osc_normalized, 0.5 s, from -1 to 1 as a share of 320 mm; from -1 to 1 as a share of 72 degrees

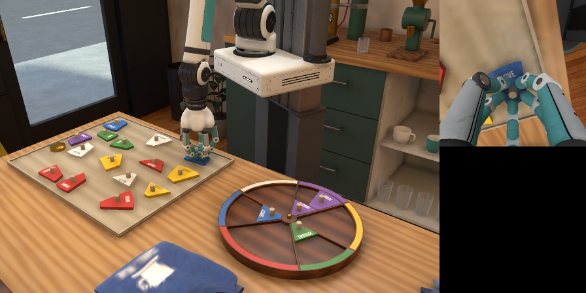R 364 177 35, 0 0 -100, -59 81 0, 25, tips 0 -20 146, 20 -6 147, 12 17 147, -12 17 147, -19 -6 146. Base. Camera 803 1179 637, -40 -79 -47, -88 47 -3

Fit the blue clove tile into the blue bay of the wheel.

[0.000, 0.000, 0.000, 0.000, 0.000, 0.000, 0.86, 0.000, 0.023, 0.000, -0.027, 0.009, -0.001, -0.012, -0.019, 0.000, 0.018, -0.022, -0.001, 0.021, 0.004, 0.001, 0.000, 0.000, 0.000]
